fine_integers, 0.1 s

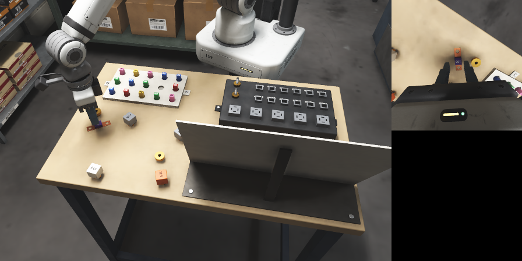R 659 -141 51, 0 0 -100, -57 -82 0, 33. Base. Camera 1002 433 679, -54 -36 -76, -53 85 -2
65867,-14079,5073,29956,-9446,-48,3273,0,0,0

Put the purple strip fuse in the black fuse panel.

65427,-14116,3852,29949,-9442,-72,3273,-5,0,1
